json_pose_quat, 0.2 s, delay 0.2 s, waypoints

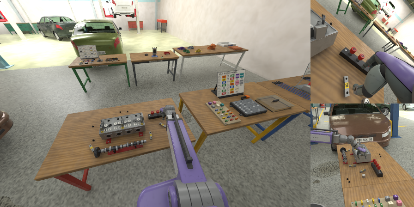R 663 -76 148, 0 0 -100, 100 0 0, 29, tips 15 14 122, 15 81 123, 7 36 87, -9 31 78, -18 32 70. Base. Camera 37 150 905, 72 -18 -67, -25 -97 0
{"arm": {"position": [0.663, -0.076, 0.148], "rotation": [0.000, 0.708, 0.706, 0.003], "gripper": 0.029, "thumb": [0.015, 0.014, 0.122], "index": [0.015, 0.081, 0.123], "middle": [0.007, 0.036, 0.087], "ring": [-0.009, 0.031, 0.078], "little": [-0.018, 0.032, 0.070]}, "base": [0.000, 0.000, 0.000]}

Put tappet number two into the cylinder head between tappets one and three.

{"arm": {"position": [0.648, -0.176, 0.098], "rotation": [0.002, 0.715, 0.699, 0.001], "ring": [-0.008, 0.031, 0.078], "little": [-0.017, 0.032, 0.071]}, "base": [-0.001, -0.001, 0.000]}
